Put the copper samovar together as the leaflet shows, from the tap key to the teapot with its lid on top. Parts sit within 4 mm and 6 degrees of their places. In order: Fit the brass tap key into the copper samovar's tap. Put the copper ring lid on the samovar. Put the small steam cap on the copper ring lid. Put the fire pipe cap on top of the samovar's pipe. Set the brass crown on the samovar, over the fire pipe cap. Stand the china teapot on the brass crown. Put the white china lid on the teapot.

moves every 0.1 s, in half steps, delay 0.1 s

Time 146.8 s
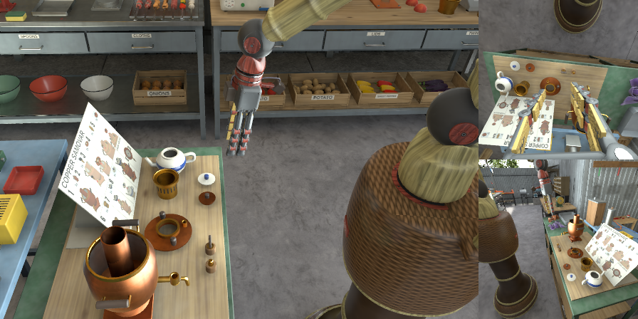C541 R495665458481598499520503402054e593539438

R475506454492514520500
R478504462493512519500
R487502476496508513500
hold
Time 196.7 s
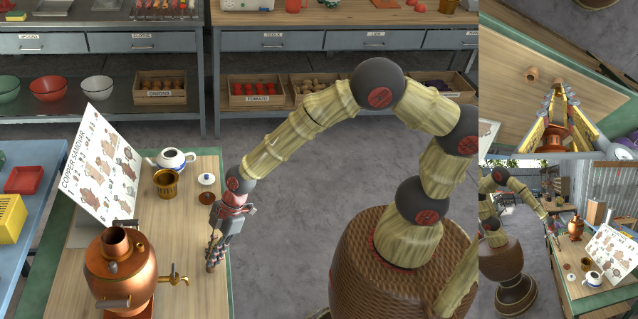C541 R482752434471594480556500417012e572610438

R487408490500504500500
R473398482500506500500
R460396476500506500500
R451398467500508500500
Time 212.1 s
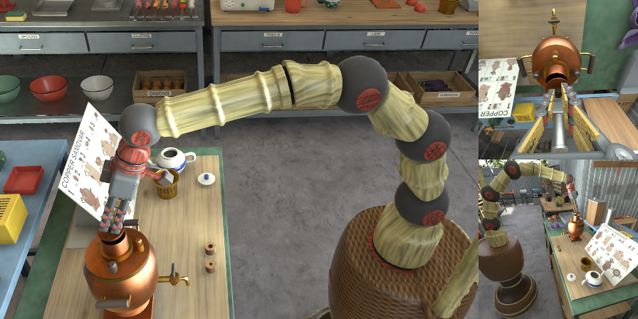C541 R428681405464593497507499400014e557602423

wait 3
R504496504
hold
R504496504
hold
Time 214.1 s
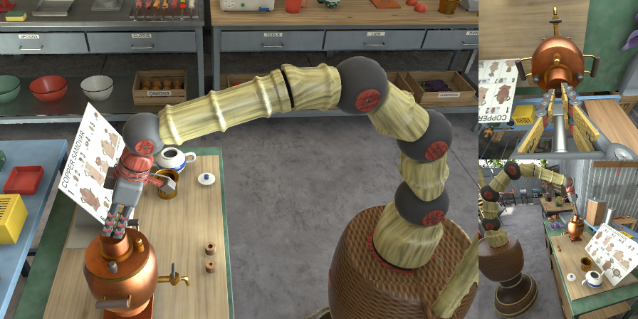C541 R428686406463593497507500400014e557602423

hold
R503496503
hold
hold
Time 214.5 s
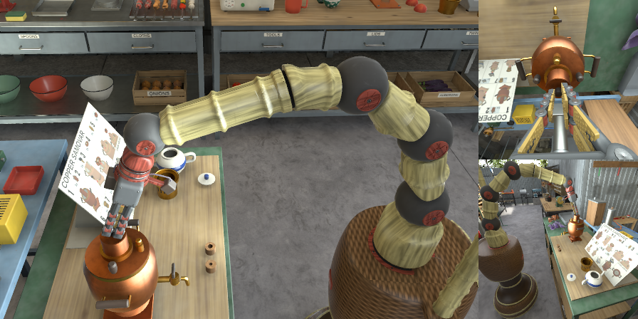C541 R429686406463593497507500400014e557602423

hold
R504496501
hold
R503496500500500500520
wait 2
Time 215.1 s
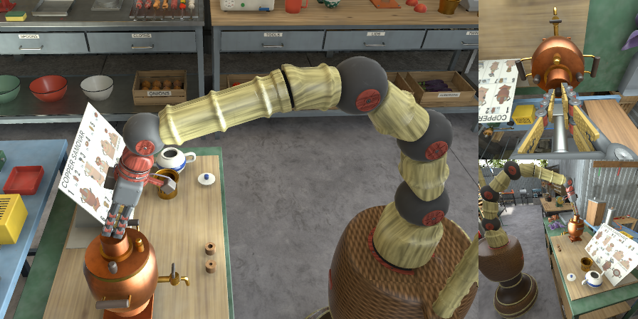C541 R429686406463593497507500400014e557602423

R503496503
hold
hold
hold
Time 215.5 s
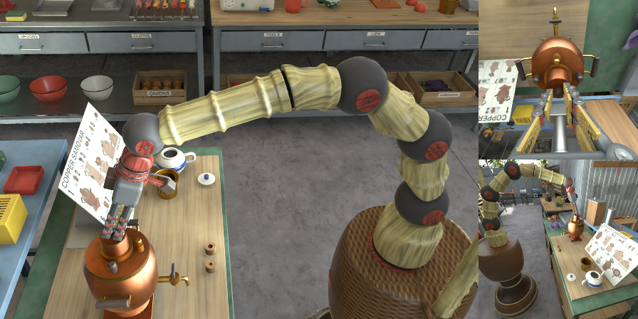C541 R429686406463593497507500400027e557602423

hold
hold
hold
R511474503500500500540
R520454508500500500540
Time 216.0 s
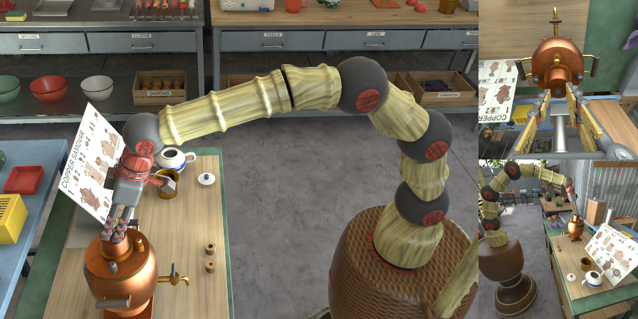C541 R429686406463593497507500400034e557602423

R531450535500504500540
R536466567500508500540
R533492593500510500540
R528512604500512500540
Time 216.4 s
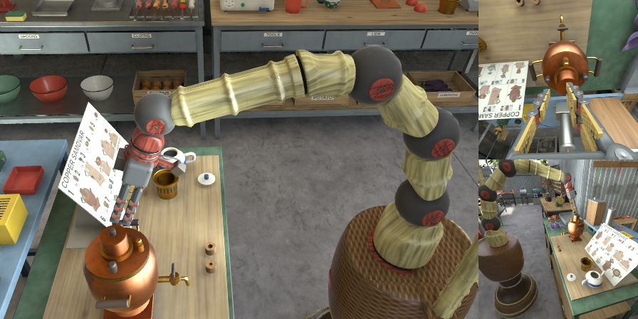C541 R435678415463593499503500400038e563598426

R525528607500512500540
R524532605500514500540
R524536605500514500540
R522538604501514501540
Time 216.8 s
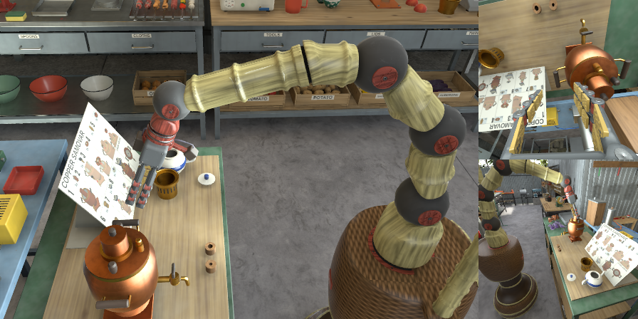C541 R440685437463593502494499400072e567596432

R521538603501514501536
R520542601500514500500
R517546601500516500500
R514548602503516500500
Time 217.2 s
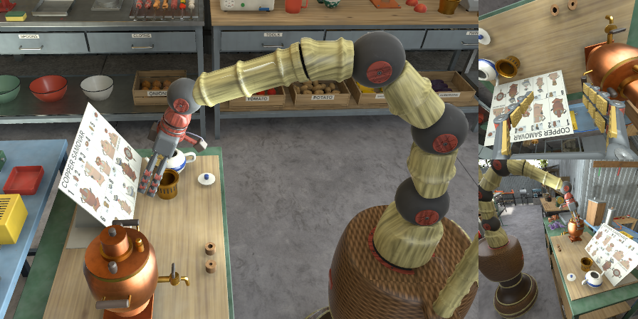C541 R443694458463593505484499401107e568597439

R514550599503514500500
R515552597501514501500
R512554597501514501500
R511556596501514501500
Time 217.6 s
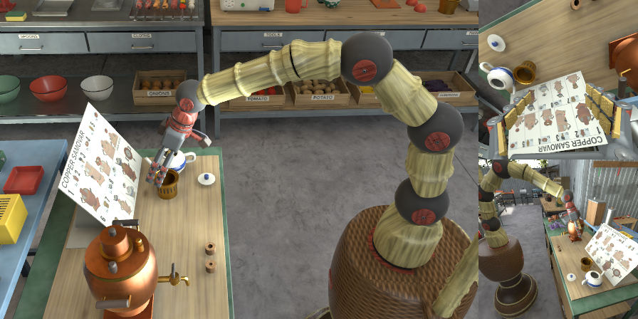C541 R446705479463593509474499404112e565600446

R508562593501514501500
R504564589501514501500
R502566582503514500500
R498568572503512500500
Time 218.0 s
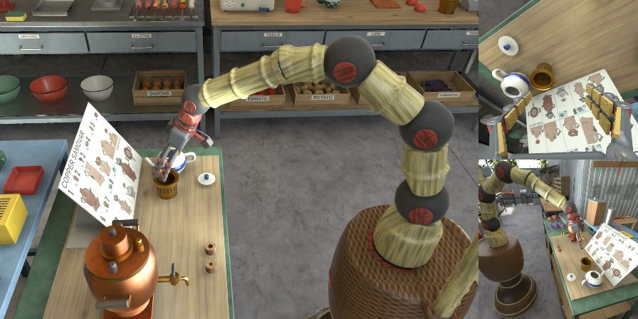C541 R447719498464593513464499407112e560606454

R494564558501510501500
R491558544501508501500
R488546527503506503500
R489536514501506501500
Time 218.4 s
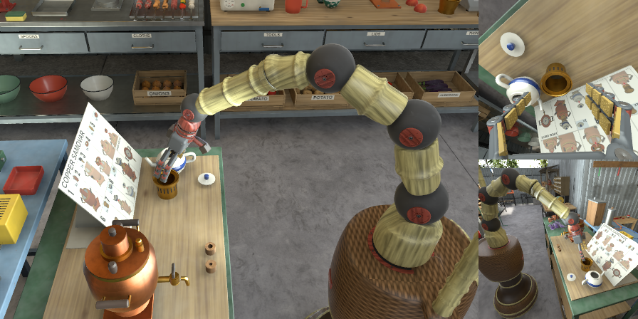C541 R445732510465592515458499409112e552614461

R494518506
hold
hold
hold
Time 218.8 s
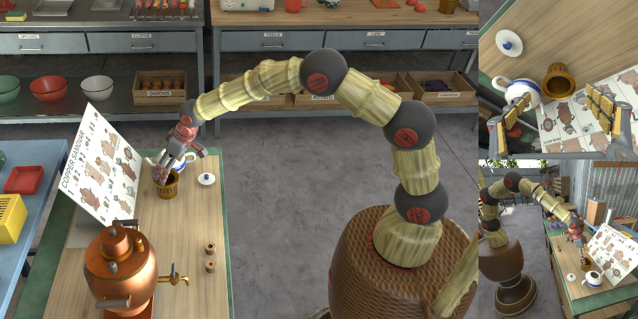C541 R444737512465592516456500410112e550618463

hold
hold
R501498496
R500496494
hold
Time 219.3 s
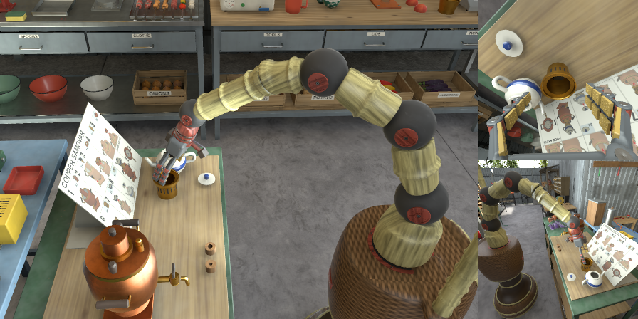C541 R444737512465592517456500410112e550618463

hold
hold
R499516501501500501500
R493534504
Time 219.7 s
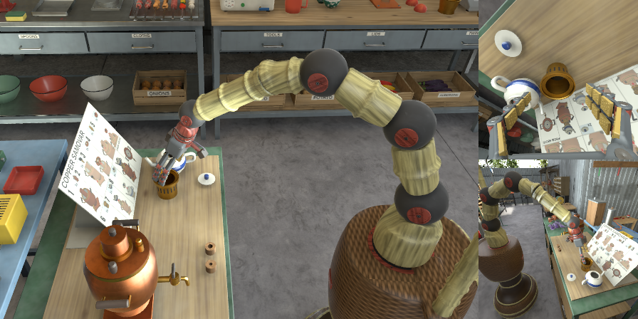C541 R443736511465592517456500410112e549618463

R490546507
R486542509
R489534506
R492522503
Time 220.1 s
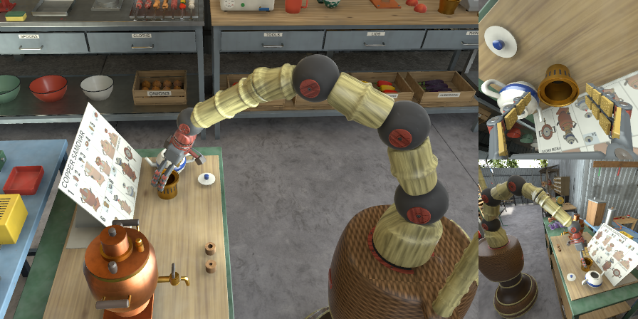C541 R441745513465592517456500410112e545623465

R496508502
hold
hold
hold
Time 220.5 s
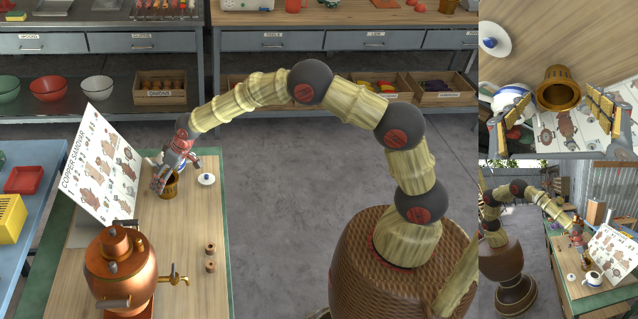C541 R440749514465592517456500410112e543626466

hold
R501496499500500500460
R501496499500500500460
R503496497501500501460
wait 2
R501496499500500500460
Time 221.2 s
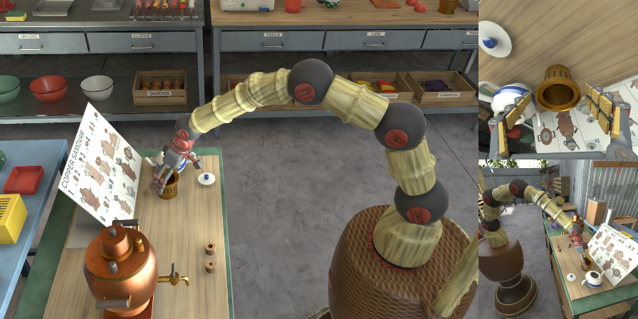C541 R440749514464592518456500410108e543626465

R501496499500500500460
R501496499500500500460
R503496500500500500490
R503496500500500500490
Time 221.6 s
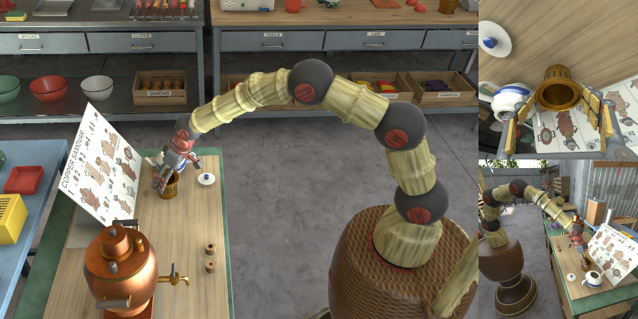C541 R440749514464592517456500410088e543626465

R501496499500500500490
hold
hold
hold
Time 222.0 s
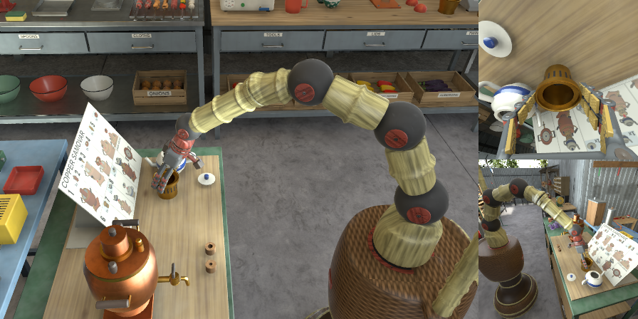C541 R440749514464592517456500410088e543626465

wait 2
R503478497
R501456493499498499500
R498430479499494499500
R498418459500490500500
R494410439500488500500
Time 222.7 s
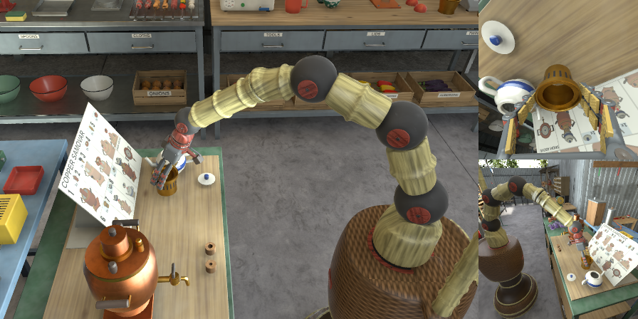C541 R439742512465592516458500409088e546622464

R494410428500486500500
R491412425500486500500
R491414422499486499500
R492416421499484499500
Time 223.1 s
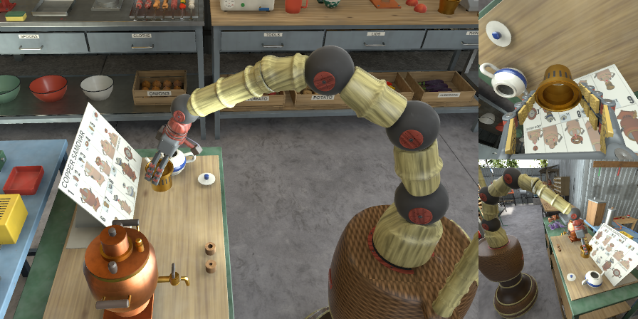C541 R438724498463592513467500406088e552612456

R492416418500484500500
R491418417500484500500
R491418417500482500500
R492422415497482500500
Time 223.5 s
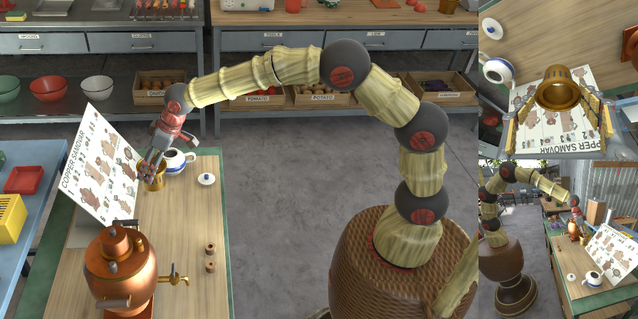C541 R436707482462592509477501403088e557605449

R491422414497482500500
R491424414499484499500
R491424414500484500500
R492426412499484501500
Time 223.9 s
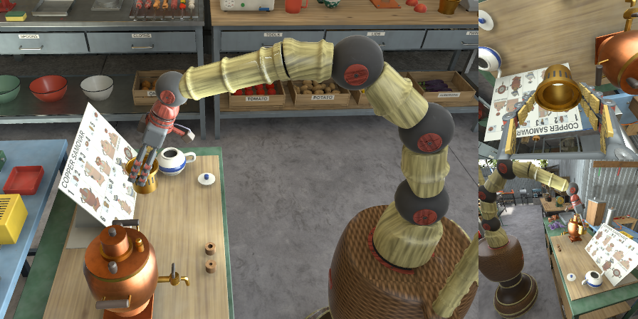C541 R434692464462592504490500401088e560601442

R494428411499482501500
R492430410500482500500
R489432410500484500500
R491436408497484500500
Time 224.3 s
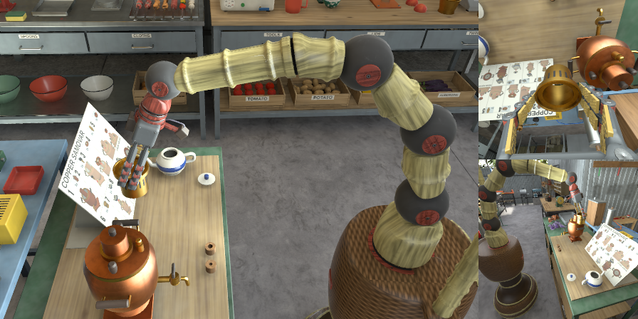C541 R432677445461592500502501400088e562598436

R492438407497484500500
R492442404499484501500
R490450403499486501500
R492472404499486501500
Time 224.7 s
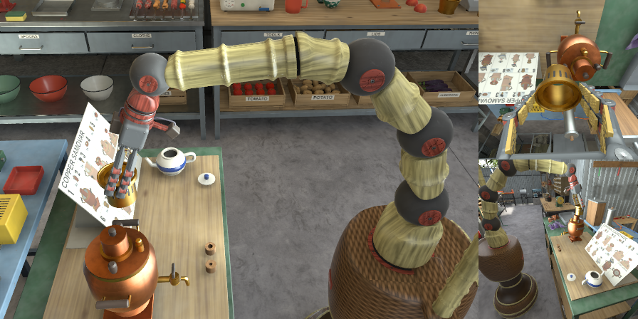C541 R429665425462592495513500401088e561597431

R492494412500488500500
R496526441500490500500
R499542469499492501500
R503546491
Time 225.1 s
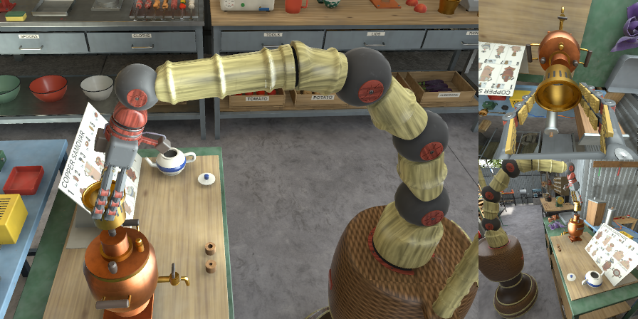C541 R427664407462592493521501402088e558599425

R504532501
R504516504
hold
hold
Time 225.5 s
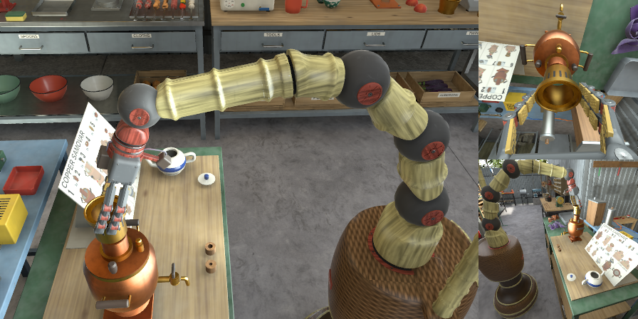C541 R427672405462592491523500403088e558600424

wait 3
R504494504
R506494506
hold
hold
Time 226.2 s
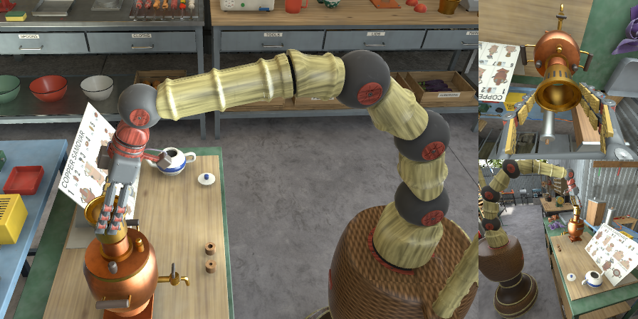C541 R427672406462592491523500403088e558600425

hold
R503498503
R503502503
R502506504
R500506503
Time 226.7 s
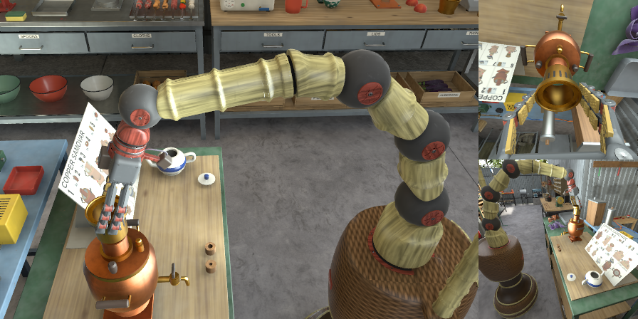C541 R427673406462592491523500403088e558600425

R501506501
R503506503
R504506501
R503506503
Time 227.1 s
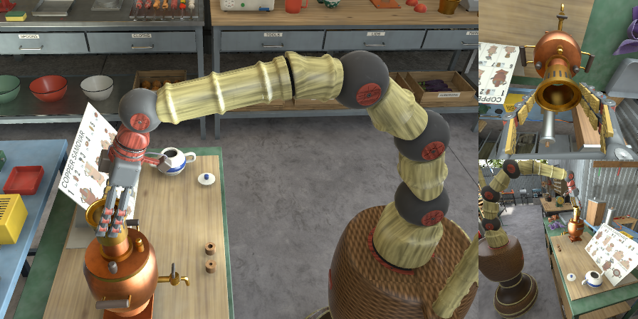C541 R427675406462592491523500403088e557600425

R503508503
R503508503
R503508503
R504506501
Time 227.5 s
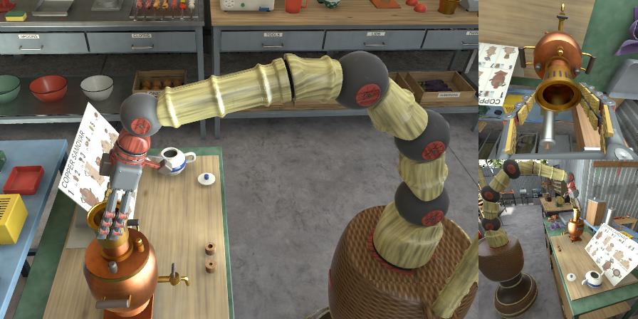C541 R427678406462592491523500403088e557600425

R504508501
R504506501
R503508503
R503506503
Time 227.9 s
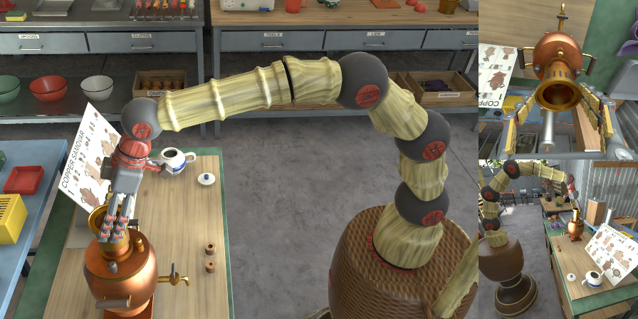C541 R427680406462592491523500403088e557601425

R503508503
R501506501
R501506501
R503506503
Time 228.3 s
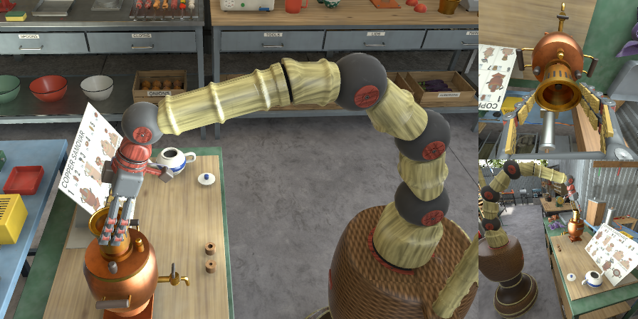C541 R427683406462592491523500403088e557601424

R504508501
R504508501
R504506501
R503506503
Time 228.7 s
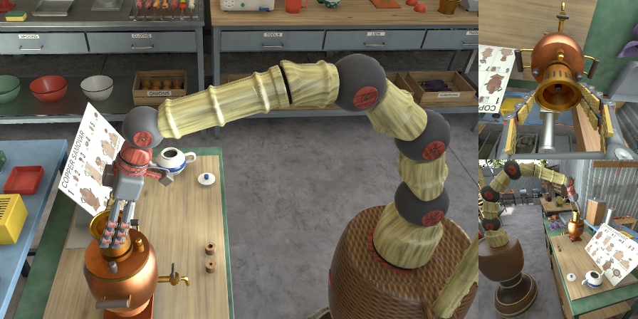C541 R427685406462592491523500403088e556602424

R503506503
R503508503
hold
R503496503
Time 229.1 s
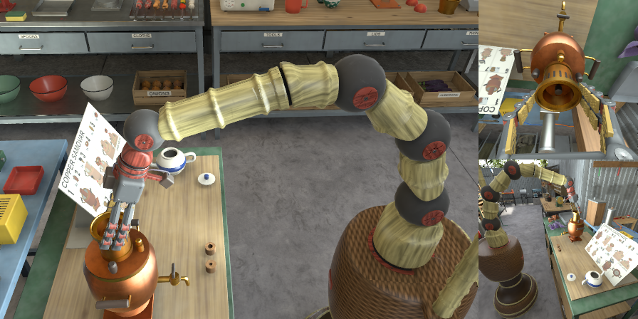C541 R427686406461592491523500403088e556602424

hold
hold
hold
hold
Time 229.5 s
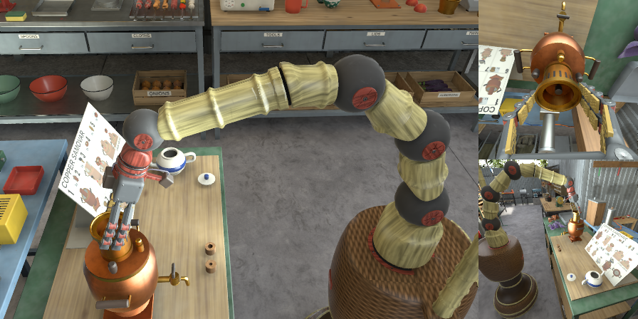C541 R427686406462592491523500403088e556602424

hold
R504496501500500500524
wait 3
R501496501
hold
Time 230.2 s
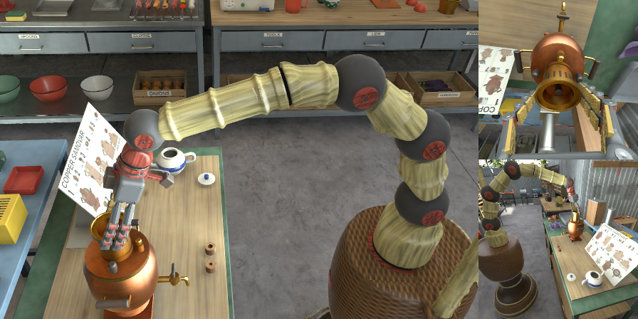C541 R427686406462592491523500403092e556602424

hold
hold
hold
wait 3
R513476504499500501520
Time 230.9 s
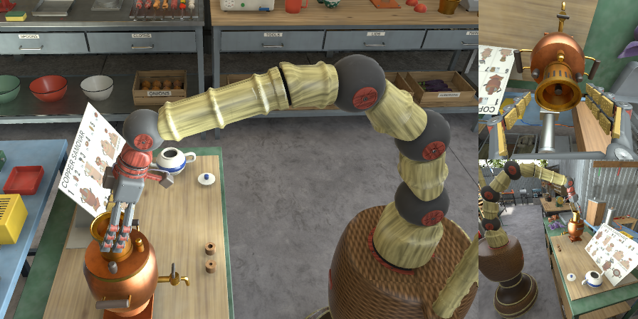C541 R427686406462592491523500403112e556602424

R521454509
R533440532500504500500
R538448556500508500500
R536470584499510499500
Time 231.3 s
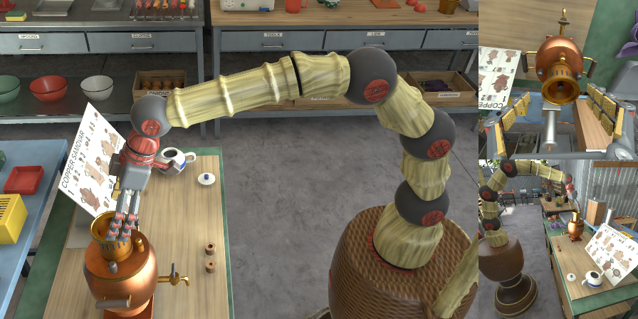C541 R431678410461592492522500402119e561598426

R531494601499512499500
R527512608501512499500
R525518607501514499500
R525520607500514500500
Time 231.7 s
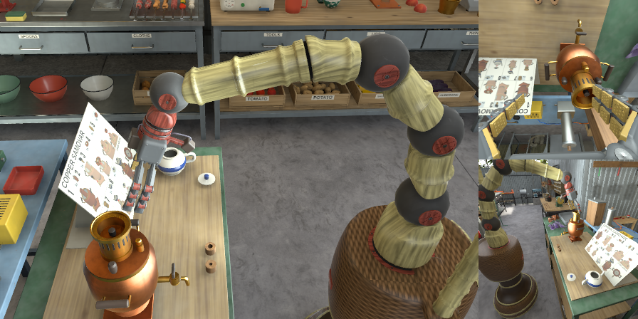C541 R438678430461592494514500401132e567595432

R524524608500514500500
R522528607501514499500
R520530607503514500500
R520532604503516500500
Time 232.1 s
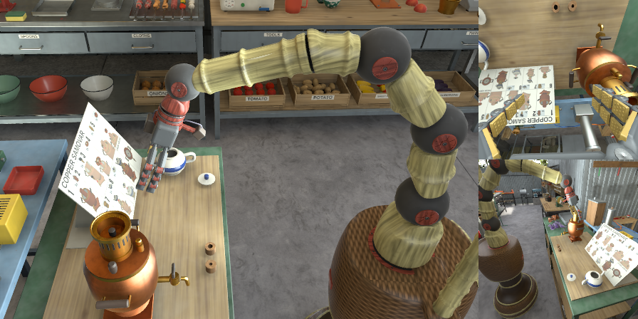C541 R442683452461592498504499400132e570594438

R520534604500516500500
R518536603500516500500
R517538604500516500500
R514538602503516500500
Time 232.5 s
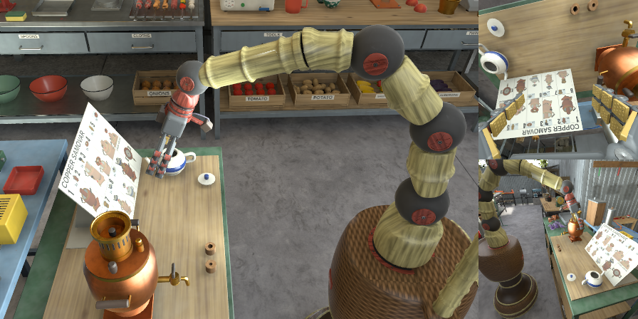C541 R445692474461592502492499400132e569596445

R514540602503516500500
R514544599503516500500
R514546599500516500500
R511546599501514501500
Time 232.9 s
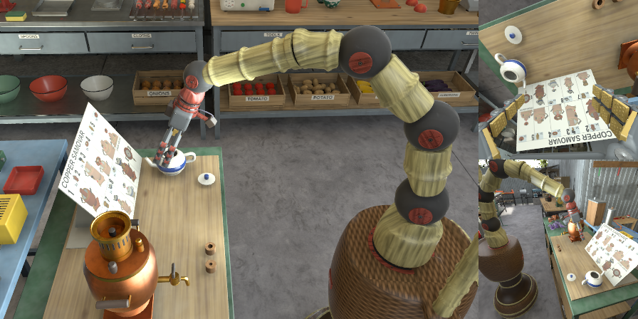C541 R448701495462592506481499402132e566600452

R510550597501514501500
R508554593503516500500
R505554590503516500500
R504558589503514500500
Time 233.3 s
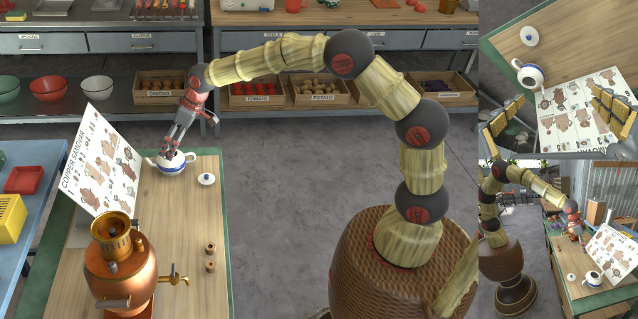C541 R449712516463592510471499404132e561606462

R501562586501514501500
R498566578501512501500
R493568568501512501500
R490562554503510500500
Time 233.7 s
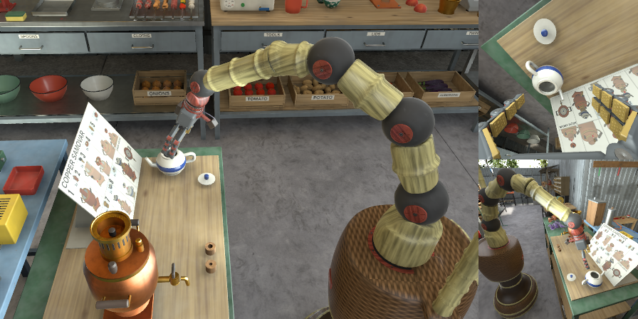C541 R449727534464592514462499407132e554615472

R488556538503508500500
R488546524501506501500
R490536513501506501500
R493516504
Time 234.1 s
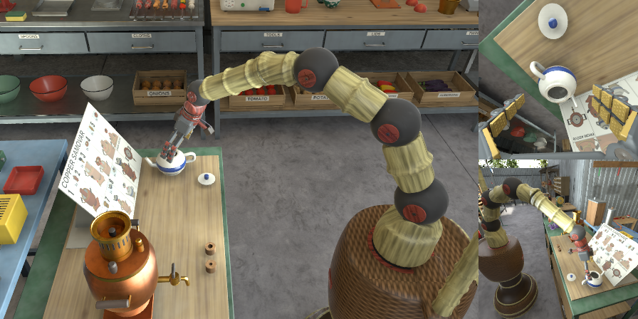C541 R447739542465592516457499410132e548624478

hold
hold
hold
hold
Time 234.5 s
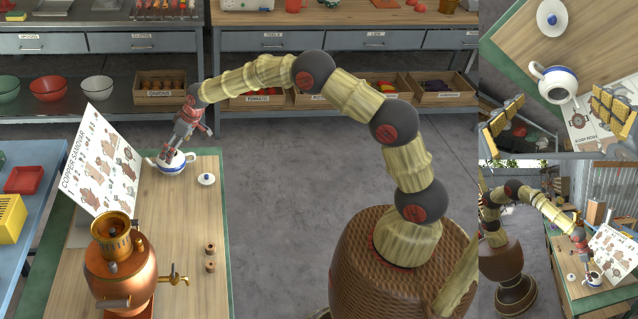C541 R446740542465592517456500410132e547626479

hold
R501496496
R500496494
hold
hold
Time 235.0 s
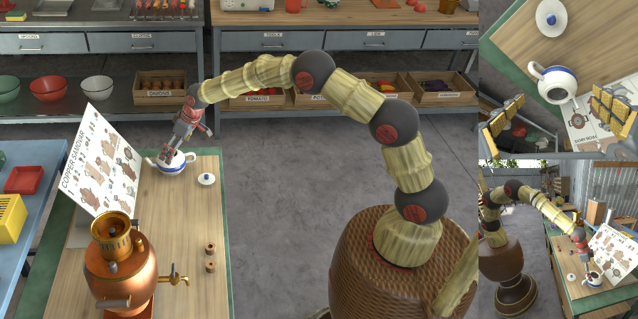C541 R446740542465592517456500410132e547626479

R503496497
hold
R501502499
R496516504
R490534507
R486548509
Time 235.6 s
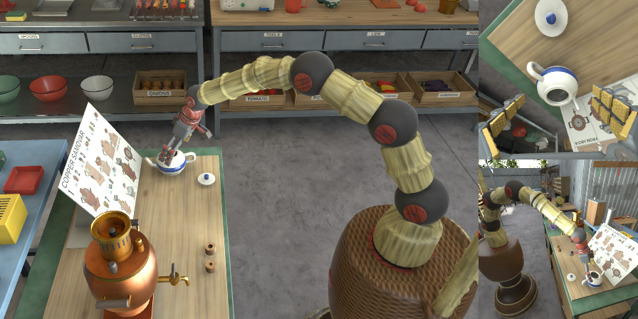C541 R445743542465592517456500410132e546628479

R485550510501500501500
R486546509
R487536505
R490526502
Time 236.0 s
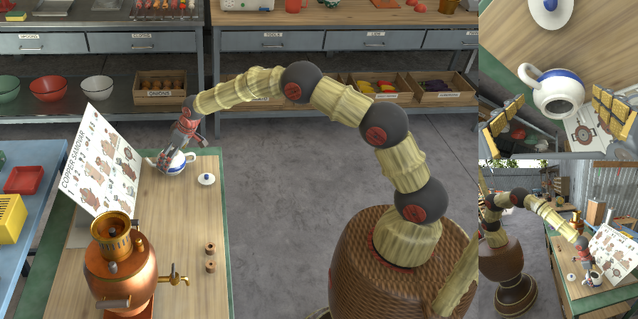C541 R441754545465592517456500410132e542636482

R493516502
hold
hold
hold
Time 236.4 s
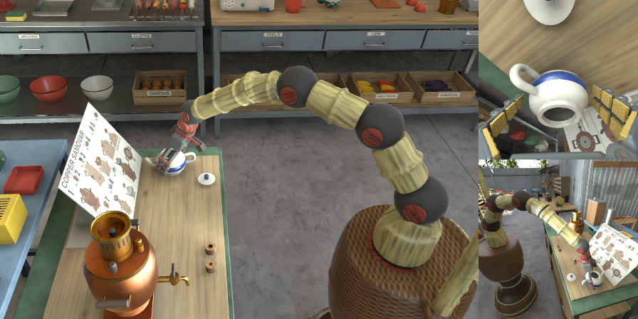C541 R440758545465592517456500410132e540640483

hold
R501496499500500500460
R501496499500500500460
R501496499500500500460
hold
